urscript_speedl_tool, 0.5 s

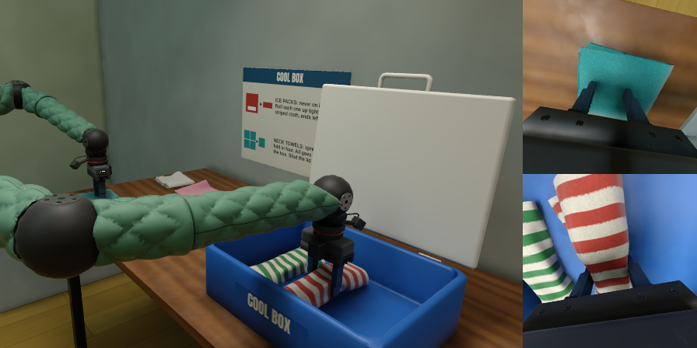R 154 468 772, 0 100 1, 67 1 -74, 53. L -588 492 1388, 0 100 0, -63 0 78, 49. Camera 525, 1 27 96, 100 -3 0

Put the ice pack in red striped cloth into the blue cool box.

speedl(in_tool([0.000, -0.048, 0.019, 0.00, 0.00, 0.00]), a=5) # right
rq_move(155) # right
speedl(in_tool([0.000, 0.000, 0.000, 0.00, 0.00, 0.00]), a=5) # left
rq_move(141) # left
